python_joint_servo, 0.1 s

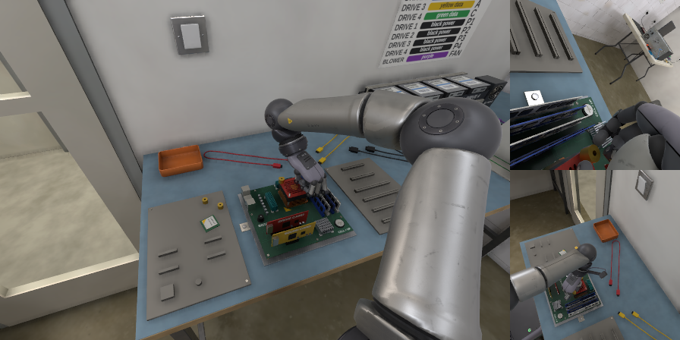R joints 147 45 16 90 129 106 -1, 390 -349 58, -1 0 -100, -98 -22 1, 11, tips 14 23 91, 14 56 91, 6 37 62, -8 34 55. Torso joints 653. Base. Head -30 42. Camera 123 -43 477, 64 -37 -67, -50 -87 0
arm.servo_j([2.561, 0.778, 0.271, 1.569, 2.256, 1.842, -0.016])
arm.gripper.move(0.011)
arm.move_thumb(0.014, 0.023, 0.091)
arm.move_index(0.014, 0.056, 0.091)
arm.move_middle(0.006, 0.037, 0.062)
arm.move_ring(-0.008, 0.034, 0.055)
torso.move(0.653)
base.move(0.000, 0.000, 0.000)
head.move(-0.525, 0.732)

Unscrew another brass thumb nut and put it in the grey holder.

arm.servo_j([2.547, 0.794, 0.180, 1.414, 2.571, 1.816, 0.388])
arm.move_middle(0.006, 0.037, 0.063)
head.move(-0.527, 0.732)
